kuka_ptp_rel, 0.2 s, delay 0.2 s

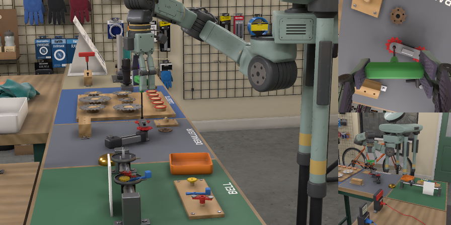R joints 51 108 -65 115 -63 104 -143, 608 74 156, 0 0 -100, -56 83 0, 73. Torso joints 610. Base. Camera 309 1680 452, 13 -96 -23, -99 -13 -1

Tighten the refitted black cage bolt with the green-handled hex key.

PTP_REL {A1 -0.02, A2 -0.12, A3 -0.06, A4 0.03, A5 -0.08, A6 -0.03, A7 -0.12}
GRIP(63.7)
